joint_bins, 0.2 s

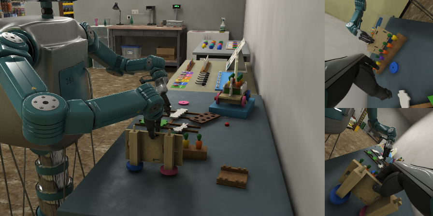R joints 65 44 -72 101 103 -53 -46, 432 -79 976, -2 21 -98, 3 98 21, 5, tips 18 41 122, 24 62 125, 7 59 124. L joints 20 55 -23 121 75 -56 -53, 432 209 966, 40 -6 -91, -14 98 -13, 49, tips 15 -2 125, 15 -90 126, 7 -43 74. Torso joints 362. Base. Camera 643 -1042 1403, -18 93 -32, 98 19 0

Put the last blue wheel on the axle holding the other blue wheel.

128 128 128 128 128 128 128 0 128 128 128 128 128 128 128 128 128 148 100 101 111 105 114 131 131 128 128 128 128 128 128 128 128 128 128 128 128 128
